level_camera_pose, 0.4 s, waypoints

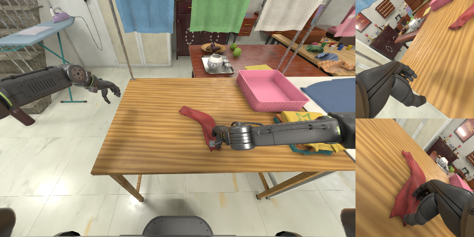R 172 500 313, 0 100 0, -4 0 100, 47, tips 12 9 105, 18 69 105, 3 70 106, -10 70 102, -24 72 92. L -320 413 504, 0 100 0, -50 0 -87, 46, tips 12 -10 105, 18 -69 105, 3 -69 105, -11 -69 102, -23 -71 92. Base. Head 0 48. Camera 1306, 0 75 67, 100 0 0
R543625328500600500496500600047t500500500i500500500m500500500r500500500l500500500 L420603376500600500450500413046t500500500i500500500m500500500r500500500l500500500 B500500500 E500500

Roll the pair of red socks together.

R543630328500600500497500600048 Lt500501500
